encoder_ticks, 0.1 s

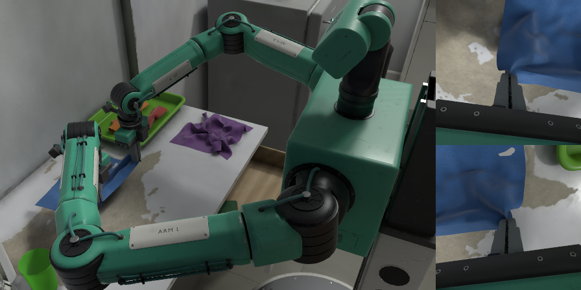R joints 99 16 -110 81 -78 74 -117, 644 -35 841, -1 0 -100, -1 -100 0, 2. L joints 82 33 -84 88 83 -91 55, 647 158 842, 0 0 -100, 0 -100 0, 2. Torso joints 538. Base. Camera 14 796 1692, 31 -72 -62, -91 -40 1
3169,2228,797,2968,1156,2895,712,2,2979,2420,1088,3052,2990,1013,2674,2,538,0,0,2048

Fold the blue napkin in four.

3178,2231,802,2970,1162,2904,709,4,2987,2417,1093,3051,2996,1002,2675,3,538,0,0,2048
